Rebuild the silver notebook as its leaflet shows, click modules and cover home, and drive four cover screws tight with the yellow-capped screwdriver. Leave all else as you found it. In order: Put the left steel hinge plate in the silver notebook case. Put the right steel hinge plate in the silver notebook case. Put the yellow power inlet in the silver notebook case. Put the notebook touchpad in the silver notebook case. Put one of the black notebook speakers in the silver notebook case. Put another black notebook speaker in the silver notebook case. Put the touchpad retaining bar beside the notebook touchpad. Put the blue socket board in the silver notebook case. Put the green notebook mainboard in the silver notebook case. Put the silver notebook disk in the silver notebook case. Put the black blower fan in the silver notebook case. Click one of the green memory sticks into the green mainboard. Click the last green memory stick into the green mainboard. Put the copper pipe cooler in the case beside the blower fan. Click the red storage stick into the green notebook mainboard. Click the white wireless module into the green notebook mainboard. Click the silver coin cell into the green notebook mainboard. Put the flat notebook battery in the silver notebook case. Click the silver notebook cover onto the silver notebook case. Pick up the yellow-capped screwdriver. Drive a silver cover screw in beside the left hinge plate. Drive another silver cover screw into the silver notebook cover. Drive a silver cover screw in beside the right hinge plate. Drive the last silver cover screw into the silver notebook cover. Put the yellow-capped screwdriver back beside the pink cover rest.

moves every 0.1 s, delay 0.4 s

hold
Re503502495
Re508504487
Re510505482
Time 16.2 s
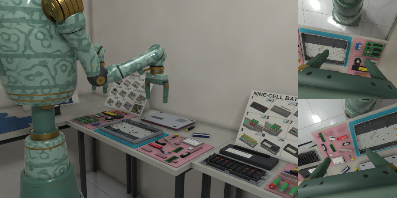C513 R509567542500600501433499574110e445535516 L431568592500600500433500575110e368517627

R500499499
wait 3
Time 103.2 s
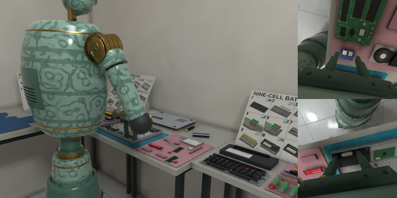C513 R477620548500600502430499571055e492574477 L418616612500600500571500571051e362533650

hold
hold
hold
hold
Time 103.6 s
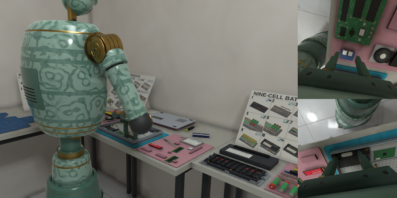C513 R477620548500600502430499571059e492574477 L418616612500600500571500571051e362533650

R500489500
R501478500500499500500
R506478500500491500500
R512485500500482500505
R518492500499472500500e515492500
R521497500499464500506e514491498
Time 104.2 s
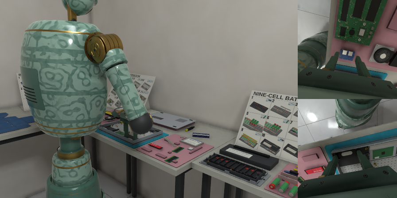C513 R477616548500600502429499571059e493574477 L418616612500600500571500571051e362533650

R523500499499460500500e515490496
R524500499500460499504
R525500499500460499500
R524499499499460500503
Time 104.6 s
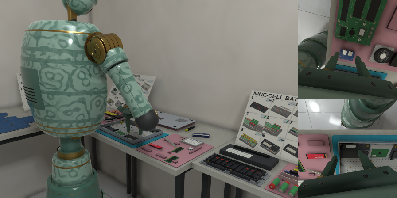C513 R484612548500600502408499539067e500570477 L418616612500600500571500571051e362533650

R524499499499459500500e511491497
R525499499500459499504e508492497
R524500499500460499500e508492497
R524500499500460499504e509492498
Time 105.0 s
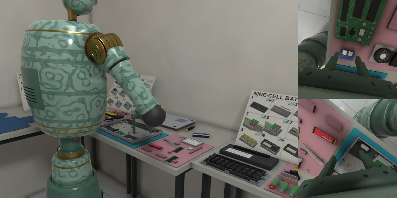C513 R494612548499600501402499482074e506565476 L418616612500600500571500571051e362533650

R524500499499460500500e508492499
R525499499499459500503e508492499
R524499499500459500500e507493499
R524499499500460499504e506494499
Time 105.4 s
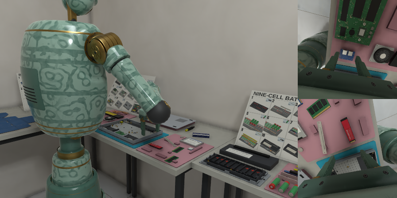C513 R504612547499600501429500430082e510562475 L418616612500600500571500571051e362533650

R525499499500460499500e506494500
R524500499500459499503e505495501
R520500500500460499500
R516501500500463499500
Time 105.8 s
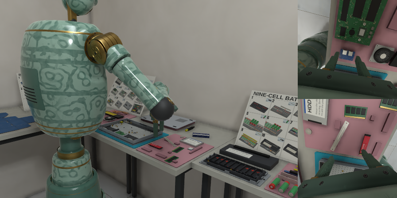C513 R516612547499600500487500401089e513559474 L418616612500600500571500571051e362533650

R512507499500477500500
R510512499500491500500
R505509499
R501503500
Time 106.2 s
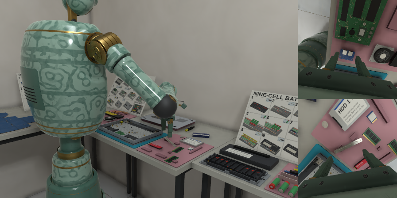C513 R523612547500600500537500407092e515557475 L418616612500600500571500571051e362533650

hold
hold
hold
hold
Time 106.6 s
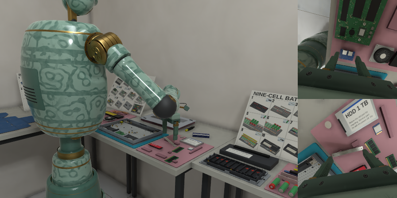C513 R526615547500600500544500410092e514557475 L418616612500600500571500571051e362533650

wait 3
R501505499502500503493
R501510499505500505490
R501512498505500505500
R501511499504500504500
R500509500
R500506500
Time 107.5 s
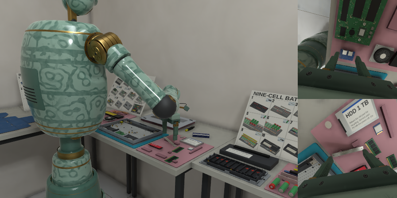C513 R526617547497600502544503410082e514558474 L418616612500600500571500571051e362533650

R499503500
hold
hold
R500499500500500500460
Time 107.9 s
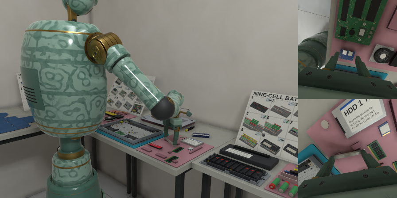C513 R527621546492599507543509410082e512559473 L418616612500600500571500571051e362533650

R500499500500500500460
R500500500500500500490
R500500500500500500490
R500500500500500500490
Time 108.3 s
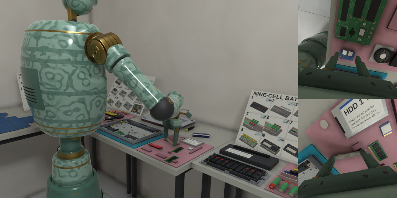C513 R526622546492599507543509410079e512559473 L418616612500600500571500571051e362533650

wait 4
R500488500
R499478500500501500500e505494497
R492475502500508500500
R484480504499518501500
R476489507499527501500
